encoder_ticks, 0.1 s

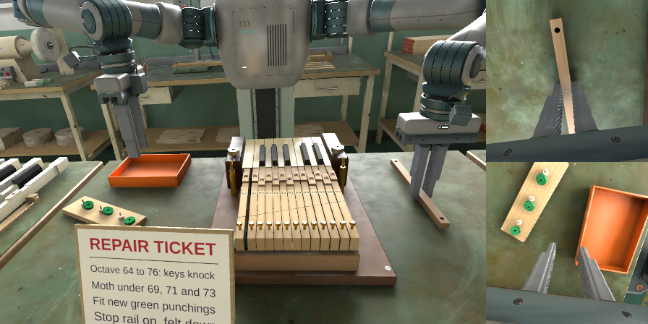R joints 111 50 -110 110 -79 82 -32, 567 -286 106, 0 0 -100, -100 1 0, 35. L joints 95 50 -106 100 -88 78 -132, 612 317 1, -1 -1 -100, -1 -100 1, 15. Torso joints 638. Camera 1178 0 372, -89 -8 -45, -6 100 -7
3308,2618,791,3302,1145,2976,1681,35,3131,2615,844,3184,1042,2930,552,15,638

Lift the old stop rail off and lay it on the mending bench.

3308,2618,791,3302,1145,2976,1681,35,3128,2615,843,3183,1039,2927,553,0,638
